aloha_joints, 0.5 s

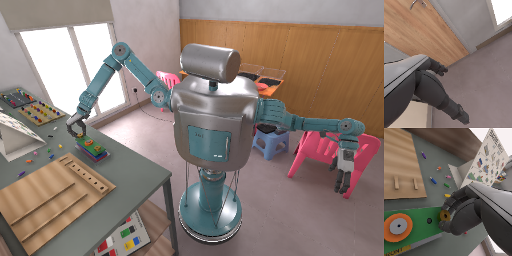R joints 43 133 -77 111 68 -27 80, 236 -692 83, -1 1 -100, 41 -91 -1, 21, tips 11 29 124, 24 64 125, 6 66 124. L joints -42 19 88 124 90 -88 -37, 144 540 49, 0 0 -100, -100 0 0, 96, tips 15 12 123, 21 -106 124, 4 -106 125. Torso joints 216. Base. Camera 837 151 676, -79 -27 -56, -31 95 -1
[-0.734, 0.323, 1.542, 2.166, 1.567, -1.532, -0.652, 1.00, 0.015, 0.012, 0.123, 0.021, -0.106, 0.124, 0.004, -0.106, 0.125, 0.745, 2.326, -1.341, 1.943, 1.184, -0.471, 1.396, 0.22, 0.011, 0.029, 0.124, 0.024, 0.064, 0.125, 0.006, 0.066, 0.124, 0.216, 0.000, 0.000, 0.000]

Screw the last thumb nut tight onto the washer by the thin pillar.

[-0.734, 0.323, 1.542, 2.167, 1.566, -1.532, -0.651, 1.00, 0.015, 0.012, 0.123, 0.021, -0.106, 0.124, 0.004, -0.106, 0.125, 0.690, 2.208, -1.145, 1.919, 1.229, -0.995, 1.915, 0.06, 0.024, 0.050, 0.118, 0.023, 0.056, 0.123, 0.006, 0.056, 0.121, 0.216, 0.000, 0.000, 0.000]
